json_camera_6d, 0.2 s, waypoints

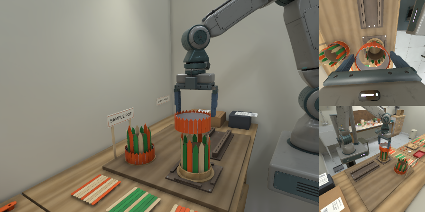R 116 16 598, 4 98 22, 86 8 -50, 108. Camera 363, -4 -98 -21
{"arm": {"position": [0.116, 0.016, 0.598], "rotation": [0.503, -0.208, 0.839, 0.863, 0.077, -0.499], "gripper": 0.108}}

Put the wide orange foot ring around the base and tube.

{"arm": {"position": [0.121, 0.025, 0.582], "rotation": [0.511, -0.208, 0.834, 0.859, 0.080, -0.506], "gripper": 0.103}}
